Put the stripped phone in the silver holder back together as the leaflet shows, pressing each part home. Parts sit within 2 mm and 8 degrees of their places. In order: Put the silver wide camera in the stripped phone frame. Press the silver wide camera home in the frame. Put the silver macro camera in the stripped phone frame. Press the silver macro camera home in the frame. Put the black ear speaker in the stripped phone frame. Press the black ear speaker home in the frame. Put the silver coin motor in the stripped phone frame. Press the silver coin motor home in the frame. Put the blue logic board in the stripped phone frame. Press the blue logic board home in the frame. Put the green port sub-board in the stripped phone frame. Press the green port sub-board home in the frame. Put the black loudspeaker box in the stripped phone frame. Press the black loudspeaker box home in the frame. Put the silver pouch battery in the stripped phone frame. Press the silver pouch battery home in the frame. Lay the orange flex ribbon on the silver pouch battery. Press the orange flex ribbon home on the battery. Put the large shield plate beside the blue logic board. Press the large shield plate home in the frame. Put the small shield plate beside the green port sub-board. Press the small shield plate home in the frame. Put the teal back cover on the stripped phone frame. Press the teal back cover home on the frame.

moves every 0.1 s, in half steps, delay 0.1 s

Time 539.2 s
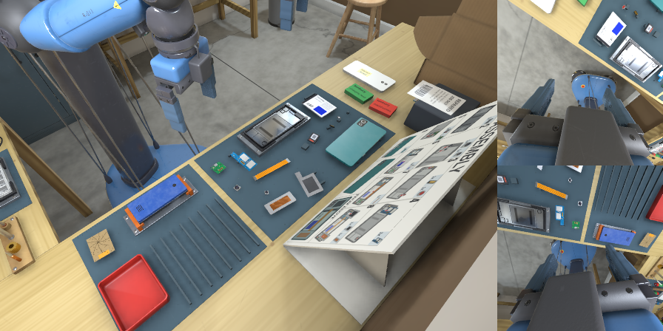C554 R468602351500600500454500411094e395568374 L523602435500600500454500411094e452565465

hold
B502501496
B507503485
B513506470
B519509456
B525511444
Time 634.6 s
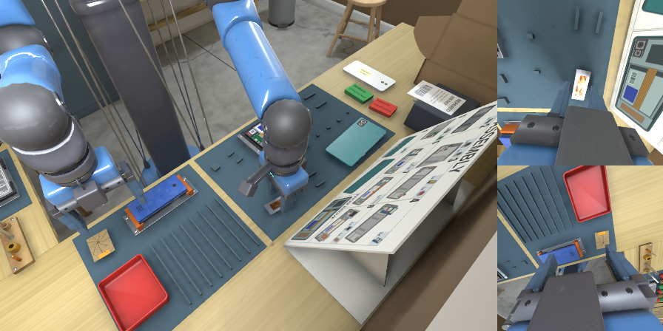C554 R433620306500600500417500445094e388578370 L509646327500600501552501414037e484568400

L502506499
L502512499
L502514499
L501514502
L501510502497502499500
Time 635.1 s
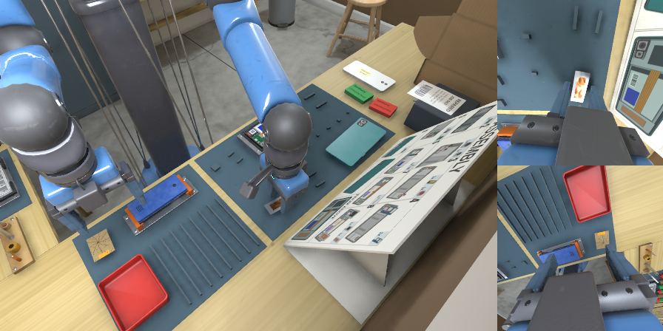C554 R433620306500600500417500445094e388578370 L509648326500600501552501414037e485567399

hold
L498502501500500500500
hold
L500500500500500500497
L500498500500500500496
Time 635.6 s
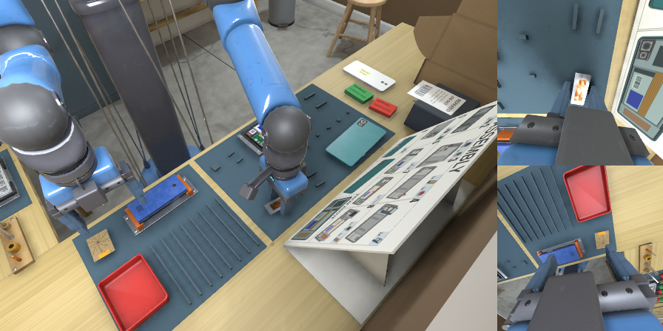C554 R433620306500600500417500445094e388578370 L509650327500600500551500414037e485567399

hold
hold
L500500500500500500497
hold
L500500500500500500497
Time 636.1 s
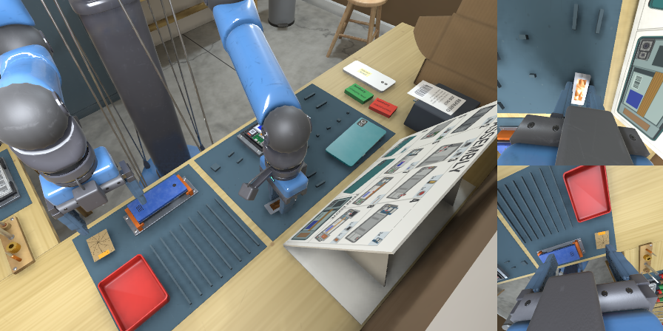C554 R433620306500600500417500445094e388578370 L509649326500600500551500414030e485567399

hold
L500498500500500500497
hold
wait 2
L501488502
L499472504500502500500
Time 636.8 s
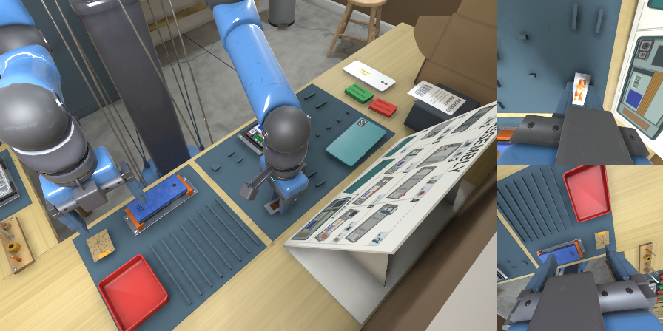C554 R433620306500600500417500445094e388578370 L509649326500600500551500414027e485567399

L494456519500516500500
L489446537500530500500
L485462556500544500500
L482484567500556500500
L482498571500560500500
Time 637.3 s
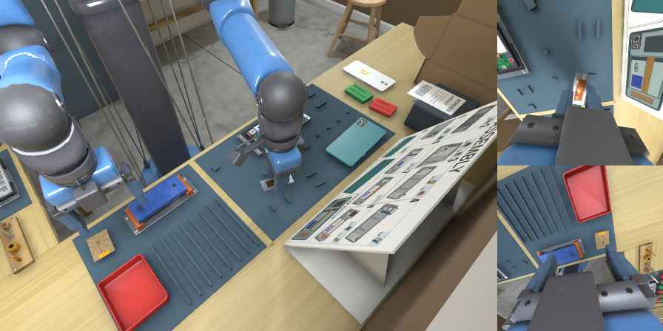C554 R433620306500600500417500445094e388578370 L507639336500600499527499404027e481573409

L482502571500560500500
L482502571502560499500
L482500571502560499500
L482500571503560501500
L482502571501560502500
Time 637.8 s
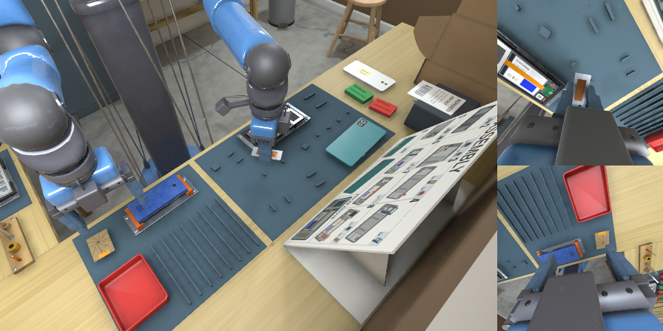C554 R433620306500600500417500445094e388578370 L502639355500600499471500404027e475578429

L481502570500560500500
L480504568500558500500
L485518556500548500500
L490532539500534500500
L494532519502516499500
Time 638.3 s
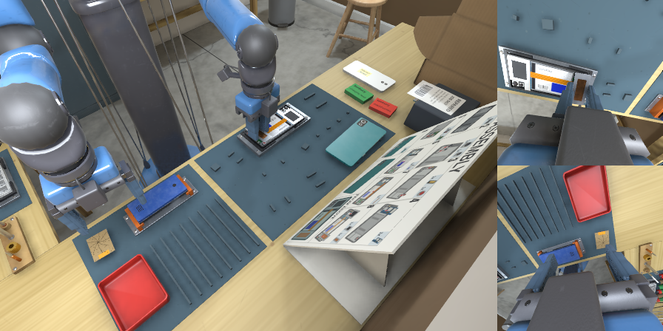C554 R433620306500600500417500445094e388578370 L498641373499600499428499431027e468579446

L499522504
L502510499500500500500
L500502500
hold
hold
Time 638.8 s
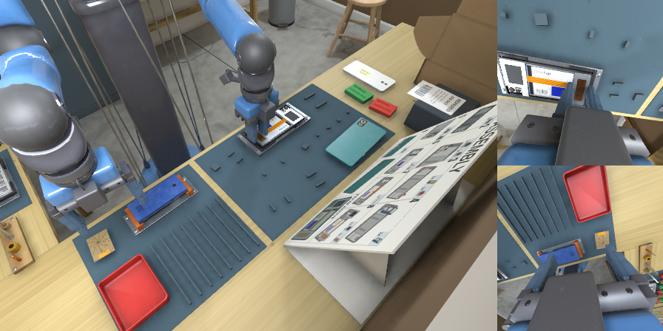C554 R433620306500600500417500445094e388578370 L497646374500600500425499434027e468579448

L500500500500500500505
L500500500
hold
hold
hold
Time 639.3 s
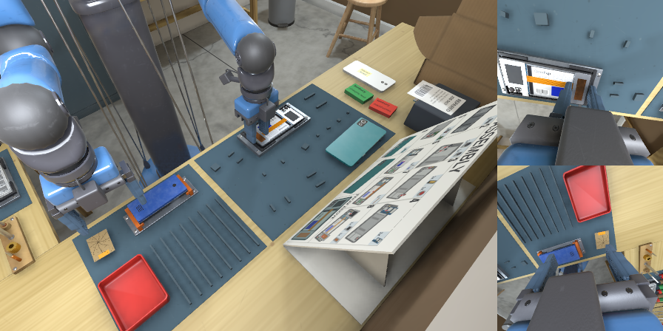C554 R433620306500600500417500445094e388578370 L497646374500600500425500434032e468579448

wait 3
L500498500
L500496500500500500468
L500496500
hold
hold
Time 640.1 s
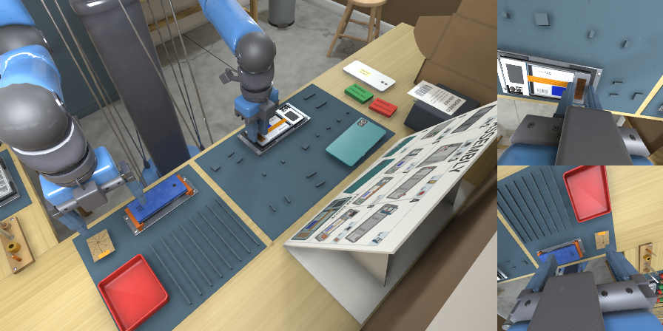C554 R433620306500600500417500445094e388578370 L497645374500600500425499434018e468579448

hold
hold
hold
L499498503
L499500503
L498508501
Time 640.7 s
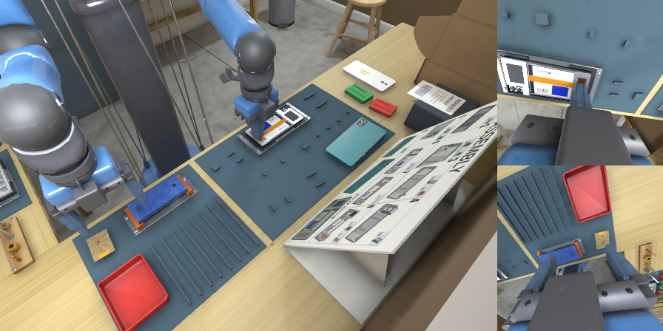C554 R433620306500600500417500445094e388578370 L497645374500600500425499434000e467579448

L500514500
L500518500
L500524500
hold
hold
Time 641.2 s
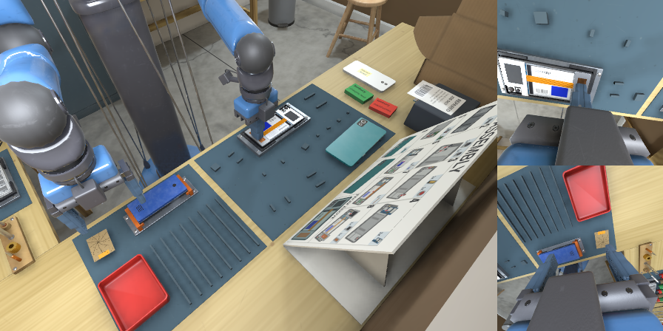C554 R433620307500600500417500445094e388578370 L497646374500600499425500434000e468579448

hold
L501506502
L504490501500504500540
L519470500500514500540
L537456498500526500540
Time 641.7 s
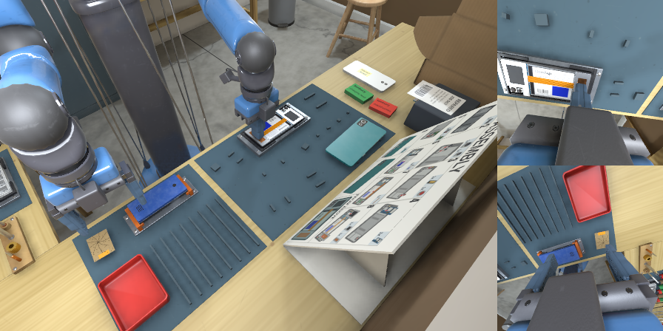C554 R433620306500600500417500445094e388578370 L498644374500600500423500436000e467579448

L558468497500540500540
L577486496500554500540
L585498495502560499540
L589500494501560497540
L587500494499560498540
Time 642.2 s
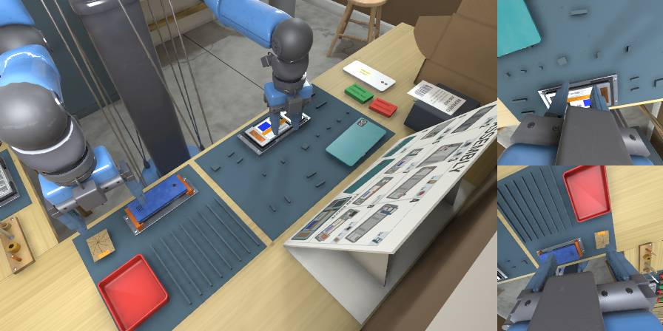C554 R433620306500600500417500445094e388578370 L517639373499600500403499476049e471579440

L585498497500560500530
L585498497500560500500
L585498497499560498500
L585500495499560498500
L585500495499560498500
